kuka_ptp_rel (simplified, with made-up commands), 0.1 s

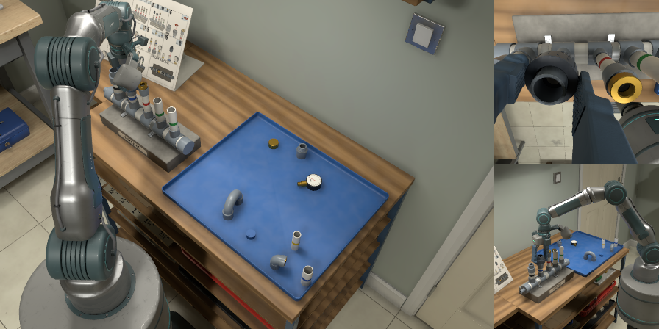R joints -39 30 86 0 64 -122, 492 379 205, 1 0 -100, -31 -95 0, 55. Torso joints 96. Base. Camera -138 -607 1209, 48 40 -78, 65 -76 1

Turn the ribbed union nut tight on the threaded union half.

PTP_REL {A1 -0.17, A2 -0.12, A3 0.21, A4 0.18, A5 -0.12, A6 5.81}
GRIP(54.3)
